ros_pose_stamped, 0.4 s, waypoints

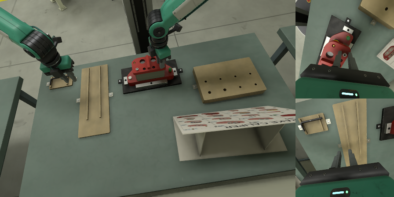R 410 -418 953, 0 0 -100, 13 99 0, 24. L 446 -12 932, 1 0 -100, 99 15 1, 22. Base. Camera 918 -127 1541, -46 2 -89, 25 96 -11
right_pose: {position: {x: 0.4097, y: -0.4181, z: 0.9534}, orientation: {x: 0.064, y: 0.998, z: 0.000, w: 0.001}}
right_gripper: {position: 0.0237}
left_pose: {position: {x: 0.4460, y: -0.0118, z: 0.9325}, orientation: {x: 0.651, y: 0.759, z: 0.004, w: 0.004}}
left_gripper: {position: 0.0215}
base: {forward: 0.0000, left: 0.0000, turn_left: 0.000}

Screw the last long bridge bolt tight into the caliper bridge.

right_pose: {position: {x: 0.4099, y: -0.4186, z: 0.9531}, orientation: {x: 0.064, y: 0.998, z: 0.000, w: 0.001}}
left_pose: {position: {x: 0.4462, y: -0.0130, z: 0.9320}, orientation: {x: 0.478, y: 0.879, z: 0.006, w: 0.006}}
base: {forward: 0.0001, left: 0.0000, turn_left: 0.000}
